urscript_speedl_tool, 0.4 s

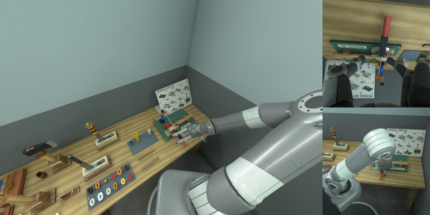R 204 762 452, -31 86 41, -82 -2 -57, 59, tips 0 -42 176, 30 119 162, 0 40 178, -30 125 157. Base. Camera 917, 0 73 68, 100 0 0

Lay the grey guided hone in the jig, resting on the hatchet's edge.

speedl(in_tool([0.009, -0.014, -0.030, 0.00, 0.00, 0.00]), a=5)
rq_move(155)
set_thumb([0.000, 0.000, 0.000])
set_index([0.000, -0.005, 0.005])
set_middle([0.000, 0.000, 0.000])
set_ring([0.000, 0.000, 0.000])
set_base([0.000, 0.000, 0.000])
